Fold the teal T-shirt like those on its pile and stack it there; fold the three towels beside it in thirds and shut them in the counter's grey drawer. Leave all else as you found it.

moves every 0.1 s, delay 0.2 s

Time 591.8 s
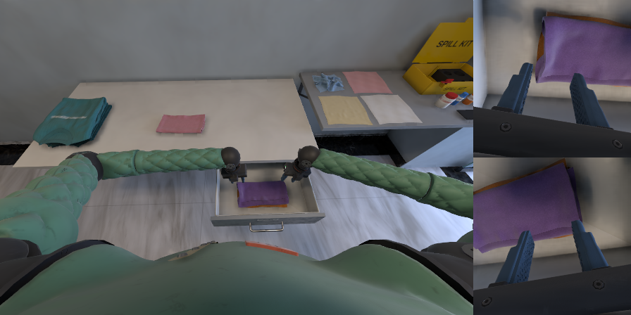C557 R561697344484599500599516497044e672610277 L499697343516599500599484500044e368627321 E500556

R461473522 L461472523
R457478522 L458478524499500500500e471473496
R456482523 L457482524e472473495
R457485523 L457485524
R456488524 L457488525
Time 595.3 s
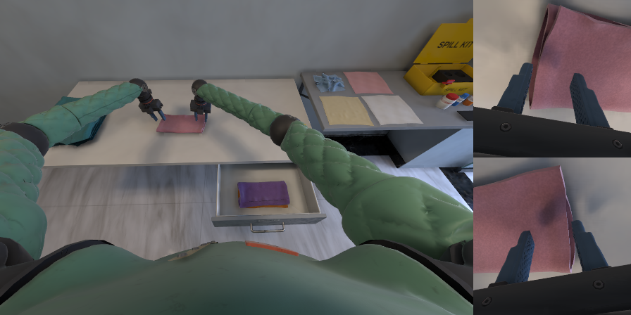C557 R445687438485599499599515501044e544614350 L384686438516599499599484494044e346594319 E500556

L500498499
L501498499
R502497498 L502497499
hold
hold
R502498499
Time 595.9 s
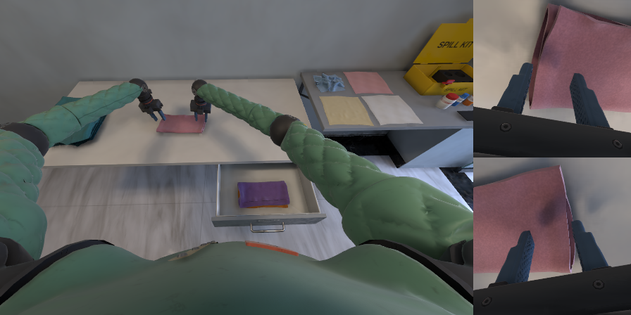C557 R445687438485599500599515501044e544615350 L384686438516599499599484494044e346594320 E500556

hold
R501502499500501500504 L500502499500500500504
R500510499500503501500 L501511498
R500516500500503501500 L501519497
R501518500 L501521497
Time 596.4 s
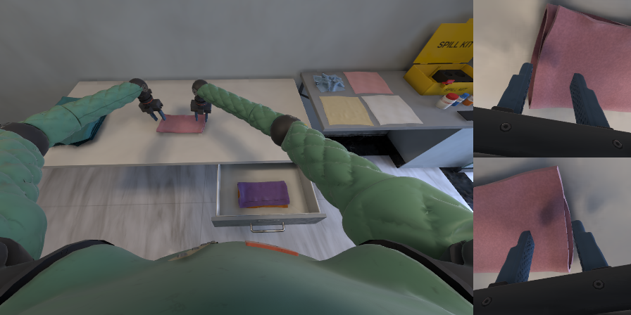C557 R445688438485599500599515500044e544615350 L384687439516599499599484494044e346595320 E500556

R500513499 L501516499
R501507498 L501508499
R500503498501500500492 L502505498500501500493
R499501498500500502500 L503503498499501499500
R498501498500501503490 L504502498499500497490
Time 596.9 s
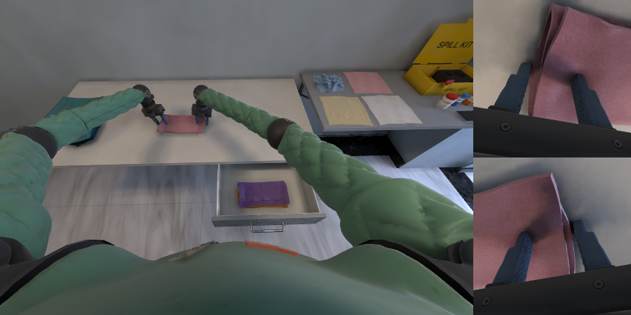C557 R445695439484599500599516498048e541617348 L384694439516599499599484494048e349599321 E500556

R498500499500501503494 L505501499500500497490
R497501499500500503490 L504501498500500497490
R497500499500500503500 L505500498500500497500
R498499499500500503493 L504499498500500497494
R498499498500500503500 L505499498500500497500
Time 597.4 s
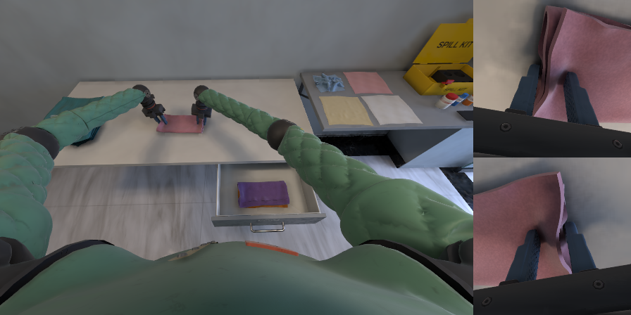C557 R443695439480598501598520497029e541618348 L385694439519598499598481494029e349600321 E500556

R499499498500500503494 L505499498499500497494
R498499498500500503500 L505499498499500497500
R499500499500500503493 L504499498500500497492
R498499499 L504499498
R500499499500500501495 L503500498500500499493
